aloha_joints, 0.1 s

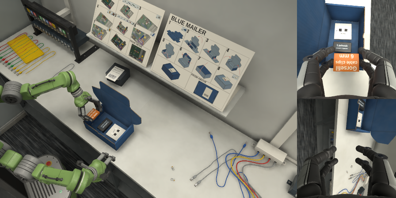R joints 54 -8 77 54 100 -144 -7, 470 -460 1020, 55 32 -77, 67 38 64, 48, tips 18 -32 147, 18 32 147, -18 32 146, -18 -32 147. L joints -27 -3 80 33 52 -103 85, 545 -134 966, 20 -49 -85, -92 -40 1, 58, tips 18 37 146, 18 -37 147, -18 -40 147, -18 40 147. Torso joints 690. Base. Camera 383 -955 2168, 32 50 -81, 84 -54 0
[-0.467, -0.054, 1.402, 0.583, 0.916, -1.798, 1.490, 0.46, 0.018, 0.037, 0.146, 0.018, -0.037, 0.147, -0.018, -0.040, 0.147, -0.018, 0.040, 0.147, 0.941, -0.138, 1.337, 0.934, 1.744, -2.513, -0.120, 0.38, 0.018, -0.032, 0.147, 0.018, 0.032, 0.147, -0.018, 0.032, 0.146, -0.018, -0.032, 0.147, 0.690, 0.000, 0.000, 0.000]

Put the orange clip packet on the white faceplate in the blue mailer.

[-0.563, 0.324, 1.118, 0.405, 0.810, -1.633, 1.466, 0.46, 0.018, 0.036, 0.147, 0.018, -0.036, 0.147, -0.018, -0.012, 0.141, -0.018, 0.012, 0.141, 0.943, -0.140, 1.341, 0.932, 1.749, -2.516, -0.118, 0.38, 0.019, -0.032, 0.147, 0.018, 0.031, 0.147, -0.018, 0.032, 0.146, -0.018, -0.031, 0.147, 0.690, 0.000, 0.000, 0.000]
